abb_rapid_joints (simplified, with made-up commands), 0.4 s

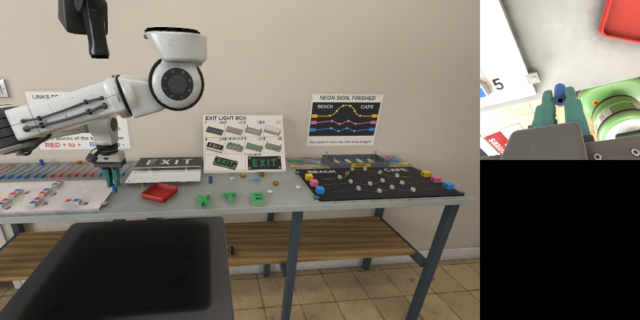R joints -99 75 103 104 -72 -81 -4, 628 286 99, 0 1 -100, -8 -100 -1, 16. Torso joints 547. Base. Camera -291 -71 537, 93 -11 -36, -11 -99 2
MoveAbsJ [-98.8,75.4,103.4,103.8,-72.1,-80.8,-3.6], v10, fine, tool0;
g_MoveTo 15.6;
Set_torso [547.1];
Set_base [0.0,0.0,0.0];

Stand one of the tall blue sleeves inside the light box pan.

MoveAbsJ [-90.4,76.3,99.9,106.6,-73.8,-84.8,-13.6], v200, fine, tool0;
g_MoveTo 0.0;
Set_base [-0.1,0.2,0.0];
